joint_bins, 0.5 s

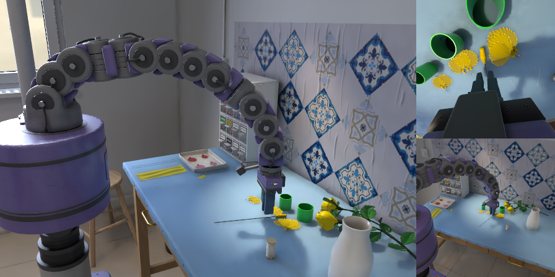R joints 19 28 6 11 -2 17 -15, 606 -300 35, 0 0 -100, -27 -96 0, 13. Torso joints 133. Base. Camera 28 -1124 601, 39 86 -32, 91 -41 0

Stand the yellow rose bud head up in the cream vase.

128 130 128 127 130 128 127 35 128 128 128 128
